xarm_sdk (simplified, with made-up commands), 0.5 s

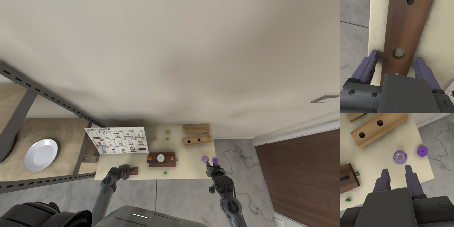R 267 -250 223, 42 0 -91, 0 -100 0, 33. L 98 342 15, 0 1 -100, 97 24 0, 76. Base. Head 11 66. Camera 218 12 1038, 40 8 -91, 19 -98 0
right.set_servo_cartesian([267.2, -249.8, 223.0, -179.9, -24.8, 0.1])
right.set_gripper_position(301)
left.set_servo_cartesian([97.8, 342.1, 15.2, -180.0, -0.3, 104.1])
left.set_gripper_position(683)
base.move(0.0, 0.0, 0.0)
head.move(11.1, 65.9)

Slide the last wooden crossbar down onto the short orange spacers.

right.set_servo_cartesian([267.2, -250.1, 223.0, -179.9, -24.8, 0.1])
left.set_servo_cartesian([97.8, 342.2, 13.0, -180.1, -0.3, 104.1])
left.set_gripper_position(321)
base.move(0.0, -0.2, 0.0)
head.move(11.0, 65.9)
